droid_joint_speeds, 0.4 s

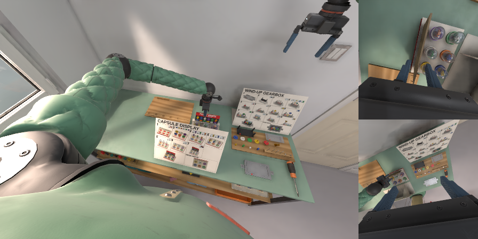R joints 105 44 -93 91 -80 97 -133, 851 -255 593, 0 0 -100, 0 -100 0, 110. L joints 78 33 -104 96 78 -66 -14, 764 75 142, 1 -8 -100, -99 -16 0, 38. Torso joints 867. Base. Head 22 52. Camera 138 27 838, 56 23 -79, 37 -93 -1

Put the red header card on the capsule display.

[0.00, 0.00, 0.00, 0.00, 0.00, 0.00, 0.00, 0.00, 0.17, 0.10, 0.03, 0.33, 0.05, -0.14, 0.19, 0.66, -0.003, 0.000, 0.000, 0.000, 0.00, 0.00]
